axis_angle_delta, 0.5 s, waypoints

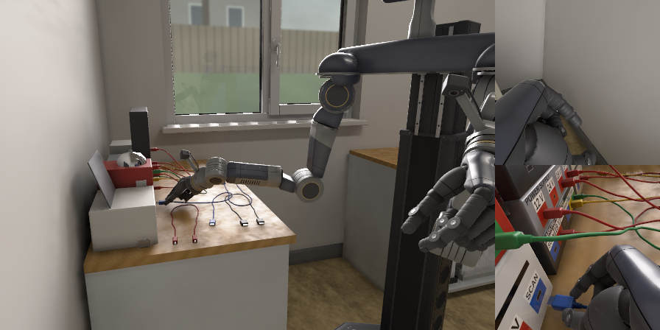R 463 -604 785, 64 -38 -66, -51 -86 0, 5, tips 15 32 125, 16 60 126, 7 44 65, -10 40 58, -21 40 52. L 526 265 995, 56 -47 -68, -65 -76 -1, 18, tips 15 -24 124, 15 -71 125, 6 -43 74, -10 -40 66, -21 -39 60. Base. Camera 934 437 1175, -60 -76 -23, -79 62 0

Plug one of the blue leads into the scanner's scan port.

right position: 0.0 -0.3 1.6; rotation: -0.22 -0.02 0.98 5.9; gripper: 0.0; thumb: 0.1 1.4 -0.4; index: 0.2 -1.4 -0.5; middle: 0.0 0.1 -0.2; ring: 0.0 0.3 -0.2; little: 0.0 0.1 -0.1
left position: 0.0 0.0 0.0; rotation: -0.32 0.02 0.95 0.5; gripper: 1.9; thumb: 0.0 0.0 0.0; index: 0.0 0.0 0.0; middle: 0.0 0.0 0.0; ring: 0.0 0.0 -0.1; little: 0.0 0.0 0.0
base: 0.0 0.0 0.0
